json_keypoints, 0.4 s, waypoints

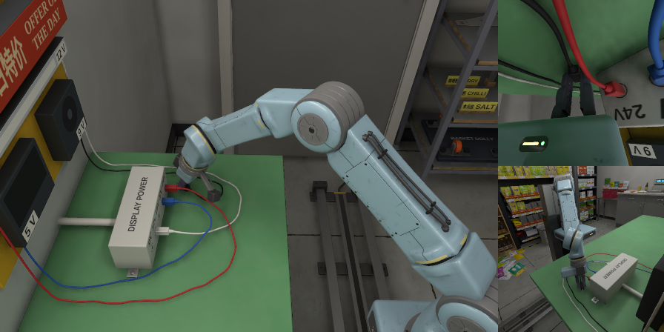R 621 -394 20, 37 -14 -92, 54 84 9, 12. Camera 450 359 821, 0 -72 -70, -100 -2 1
{"arm": {"points": [577.4, -376.3, 130.1, 612.7, -407.1, 18.4, 630.2, -380.0, 21.2]}}

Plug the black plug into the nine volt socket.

{"arm": {"points": [576.8, -368.5, 180.6, 616.8, -393.4, 69.7, 626.8, -376.2, 71.3]}}
